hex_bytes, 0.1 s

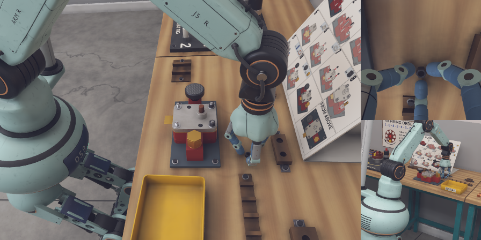R 122 522 390, 0 100 0, 87 0 -49, 19, tips 0 -17 147, 15 8 146, -15 9 147. Base. Camera 1359, -5 72 69, 100 7 0

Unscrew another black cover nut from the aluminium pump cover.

8008007CD800800800DD0800800800800800800800800800800800800
